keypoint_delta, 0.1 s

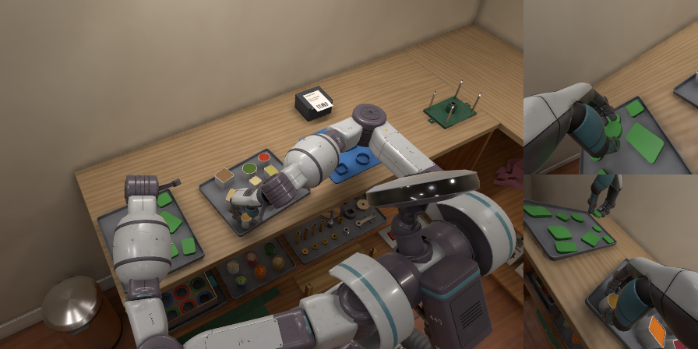R -66 1204 833, 1 100 0, -80 1 60, 26, tips 22 35 152, 34 80 154, 8 82 154. L -383 1134 840, -1 100 0, 55 0 -84, 34, tips 21 -29 153, 34 -83 155, 9 -83 154. Base. Camera 1248, -1 76 65, 100 1 0

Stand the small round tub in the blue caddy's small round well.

R500486500488500509512500491t501525493i498487496m500485494 L537487526493499510509500485t501492499i499504499m500502499 B500500500
